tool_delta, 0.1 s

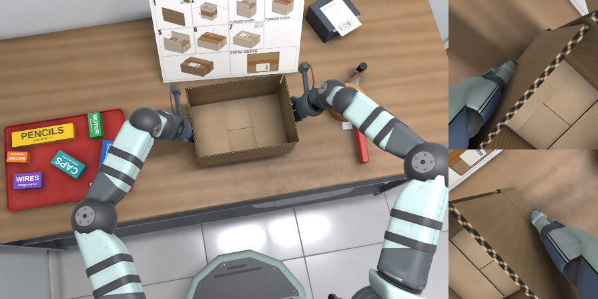R 139 1077 389, -90 43 -11, 40 90 19, 24, tips 46 87 62, 23 120 82, 4 129 86, -15 121 83. L -31 1085 358, 87 43 23, 45 -89 -1, 26, tips 47 -87 62, 23 -122 80, 4 -129 85, -15 -122 81. Base. Camera 1222, 1 97 26, 100 -1 0

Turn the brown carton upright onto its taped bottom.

R505507511502495512497t500500500i500499501m501494505r501495505 L505492508499492488501t499501502i499502502m500501500r500500501 B500500500
